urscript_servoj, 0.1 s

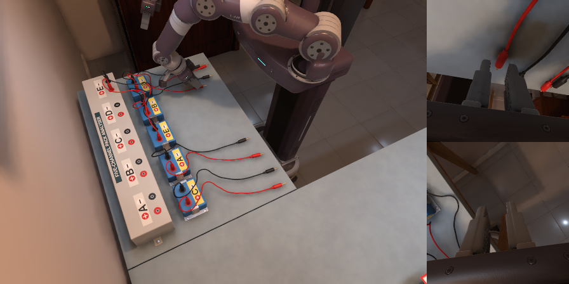R joints 33 19 31 106 -141 -5 -47, 415 -406 160, 32 -14 -94, -41 -91 0, 25. L joints -40 71 0 78 -158 -58 23, 316 -116 40, -52 2 -86, -1 -100 -2, 22. Torso joints 795. Base. Camera 615 655 870, -24 -49 -84, -90 43 0
servoj([0.5803, 0.3338, 0.5427, 1.8445, -2.4686, -0.0927, -0.8204]) # right
rq_move(188) # right
servoj([-0.6923, 1.2457, 0.0012, 1.3557, -2.7578, -1.0174, 0.4080]) # left
rq_move(195) # left
set_torso([0.795])
set_base([0.000, 0.000, 0.0000])

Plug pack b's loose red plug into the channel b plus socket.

servoj([-0.7033, 1.3438, -0.0214, 1.2465, -2.7707, -1.1228, 0.3752]) # left
set_base([0.000, 0.000, -0.0001])
